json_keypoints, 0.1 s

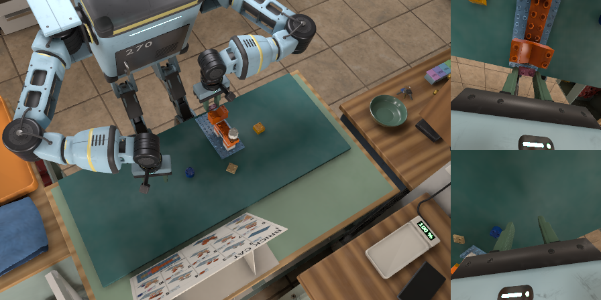R 480 -193 897, -1 1 -100, -40 -92 0, 49. L 335 93 926, 0 1 -100, 1 -100 -1, 31. Base. Camera 981 -294 2019, -38 27 -88, 51 86 4
{"right": {"points": [481.3, -193.9, 1017.1, 493.7, -161.2, 897.1, 466.0, -224.8, 897.0]}, "left": {"points": [334.6, 91.7, 1045.6, 334.8, 67.2, 925.4, 334.3, 118.0, 925.8]}, "base": [0.0, 0.0, 0.000]}

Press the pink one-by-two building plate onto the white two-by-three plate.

{"right": {"points": [481.3, -194.1, 1016.8, 493.7, -161.4, 896.8, 466.0, -225.0, 896.7]}, "left": {"points": [336.7, 92.9, 1042.6, 336.4, 73.6, 922.6, 335.7, 112.2, 922.6]}, "base": [0.1, -0.1, 0.000]}
